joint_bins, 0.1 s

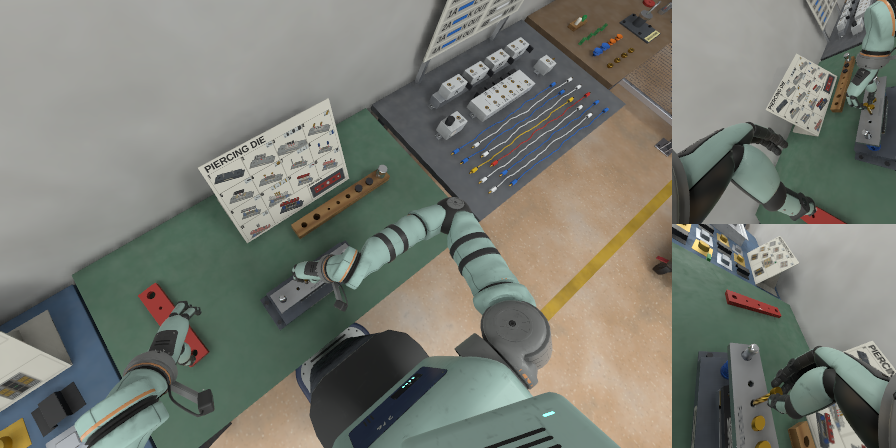R joints 56 42 -63 125 65 -86 75, 381 -24 1015, 0 0 -100, 76 64 0, 7, tips 13 30 104, 20 49 105, 5 49 105. L joints 85 95 -61 133 114 -72 53, 381 223 1230, 0 0 -100, -87 50 0, 67, tips 13 0 104, 20 -79 105, 5 -79 105. Torso joints 357. Base. Camera 244 64 1844, 24 -27 -93, -60 -80 8

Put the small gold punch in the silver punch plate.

127 128 127 127 126 129 127 0 128 128 128 128 128 128 128 128 128 128 128 128 128 128 128 128 211 128 128 128 128 128 128 128 128 128 128 128 128 128
